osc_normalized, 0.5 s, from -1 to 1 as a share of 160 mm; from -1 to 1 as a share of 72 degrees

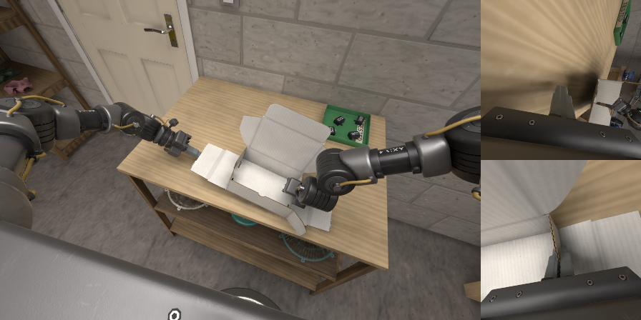R 519 -62 21, 49 16 -86, -10 -97 -23, 2. L 572 299 33, 15 -74 -65, -8 -66 74, 0. Base. Head 15 52. Camera 122 19 665, 59 16 -79, 27 -96 0

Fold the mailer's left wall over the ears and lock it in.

[0.006, 0.015, -0.019, -0.124, 0.012, 0.000, 1.00, -0.047, -0.363, -0.012, 0.000, 0.000, 0.000, 1.00, -0.001, 0.000, 0.001, 0.000, 0.000]
